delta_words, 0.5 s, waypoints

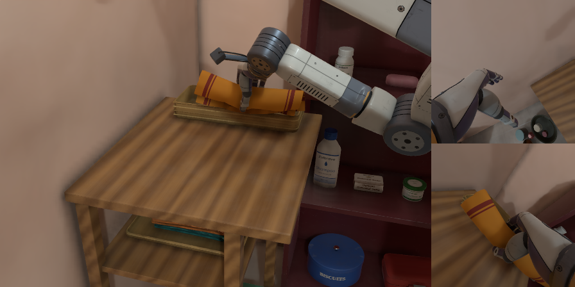R 65 442 1048, -9 98 20, -9 -21 97, 33, tips 20 20 124, 20 69 125, 4 65 125, -13 64 122, -28 66 109. L -142 36 709, 0 100 0, 95 0 -30, 96, tips 15 12 123, 21 -106 124, 4 -106 125, -13 -107 122, -28 -104 102. Camera 538, 0 47 88, 100 1 0

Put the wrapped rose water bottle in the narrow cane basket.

R left 15 down 5 away 102 tipaway 2 cw 15 close 15t499536488i500477493m501490496r501492497l500497500 L right 0
